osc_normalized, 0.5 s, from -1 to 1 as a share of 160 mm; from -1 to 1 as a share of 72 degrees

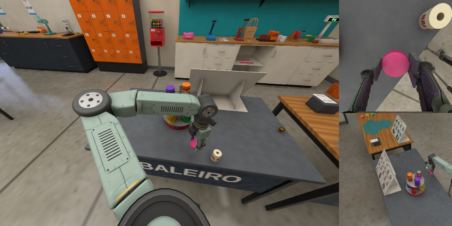R 547 -176 847, 0 0 -100, -95 -30 0, 52. Base. Camera 239 -9 1355, 73 -8 -68, -11 -99 0

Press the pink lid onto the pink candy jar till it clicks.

[0.314, 0.043, 0.678, 0.002, 0.006, 0.116, 0.29, 0.000, 0.000, 0.000]
